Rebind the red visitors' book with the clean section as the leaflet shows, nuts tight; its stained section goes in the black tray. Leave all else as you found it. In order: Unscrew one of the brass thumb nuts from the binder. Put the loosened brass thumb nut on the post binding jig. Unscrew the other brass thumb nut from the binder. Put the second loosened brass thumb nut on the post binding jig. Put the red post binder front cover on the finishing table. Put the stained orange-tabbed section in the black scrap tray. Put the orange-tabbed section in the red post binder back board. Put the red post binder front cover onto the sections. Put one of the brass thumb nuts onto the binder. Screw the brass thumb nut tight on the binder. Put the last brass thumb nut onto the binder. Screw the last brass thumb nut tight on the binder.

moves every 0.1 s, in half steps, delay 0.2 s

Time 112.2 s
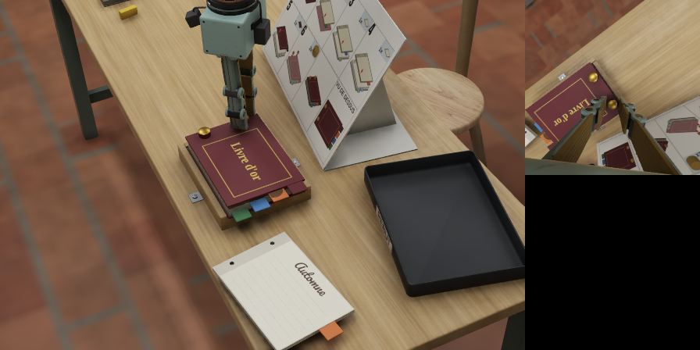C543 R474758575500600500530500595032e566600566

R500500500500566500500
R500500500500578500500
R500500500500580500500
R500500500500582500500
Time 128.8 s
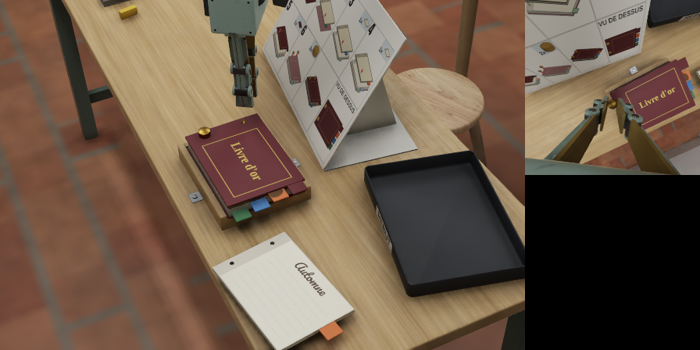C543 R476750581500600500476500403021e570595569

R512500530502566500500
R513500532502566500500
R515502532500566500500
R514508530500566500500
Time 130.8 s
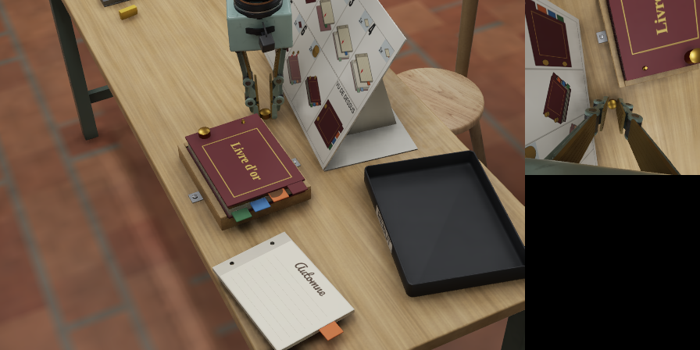C543 R483773598500600500400500493021e564605581

R500500500498502500515
hold
hold
hold
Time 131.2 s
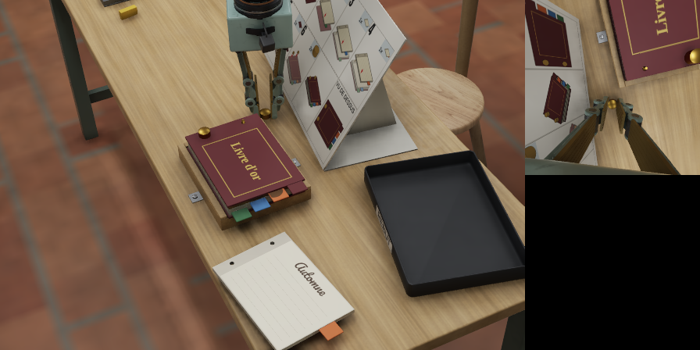C543 R484773598500600501400500493021e564605580

hold
hold
R500494500
R498478500500502500500
R490458502500508500500
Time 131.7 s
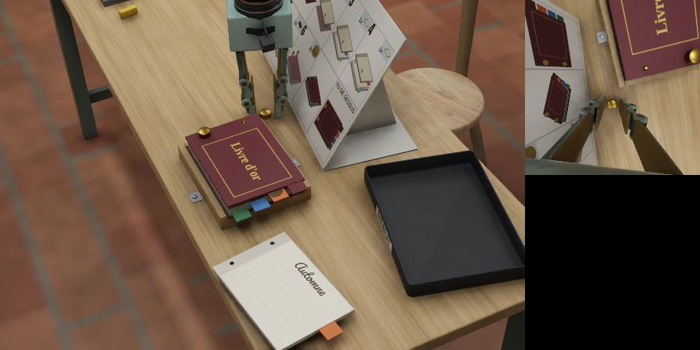C543 R484773598500600500400500493037e564605580

R472444502498520500500
R447442501498534498500
R423452502500550498500
R408468500500560500500
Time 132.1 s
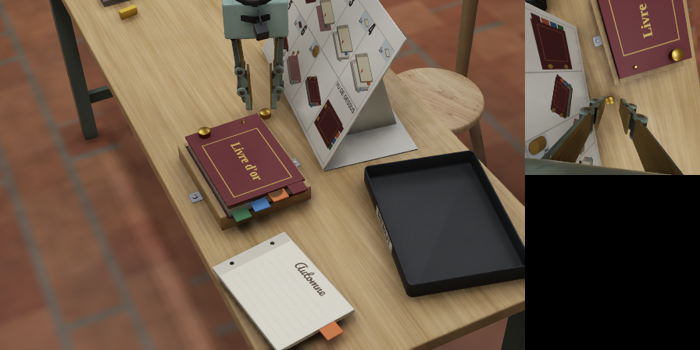C543 R481765598499600500400499501037e567601580

R411478494500564500500
R423480483500564502500
R440480465500564502500
R461478449501564504500
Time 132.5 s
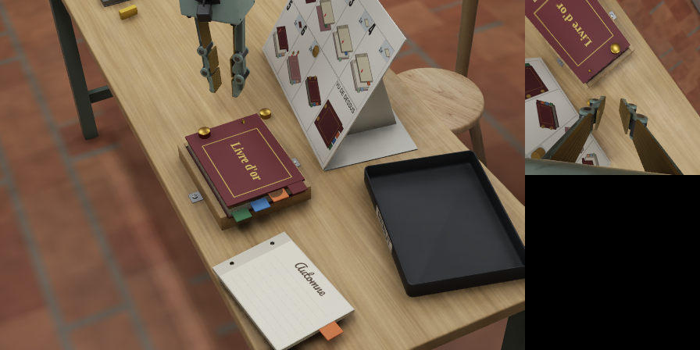C543 R463756598501600500409501542037e561610579

R480480433503564504500
R494478420500562502500
R505484413500558502500
R510496418500554502500
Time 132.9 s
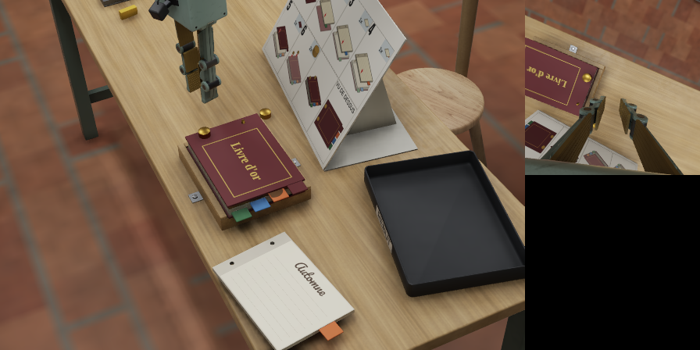C543 R454752587501600500440500580037e557614573

R510512431500544500500
R506528452498532500500
R505538474498516498500
R502534491498504500500
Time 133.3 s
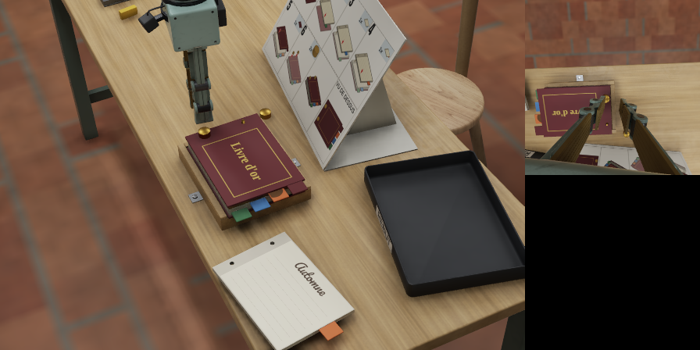C543 R455750571500600501474499597037e559609562

R498526498498500500500
R500514500
R500506500
hold
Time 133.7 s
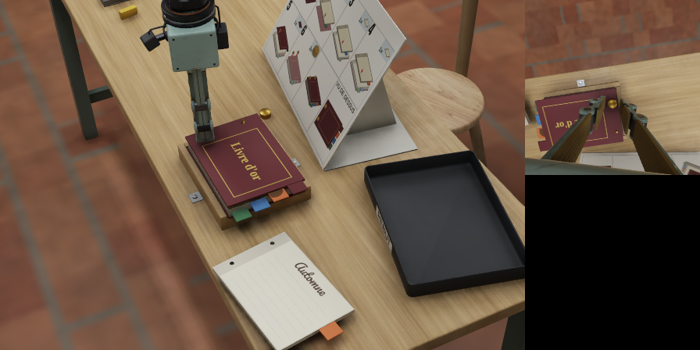C543 R456758567500600501485499599037e557612561

hold
hold
R500500500500500500473
hold
hold
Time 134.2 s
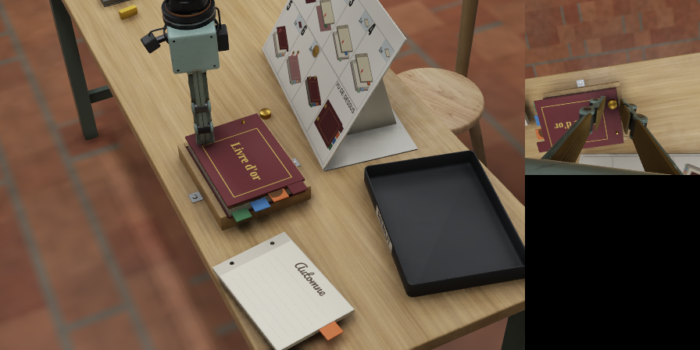C543 R456759567500600500485500599037e557613561

hold
hold
hold
R500500500500488500500
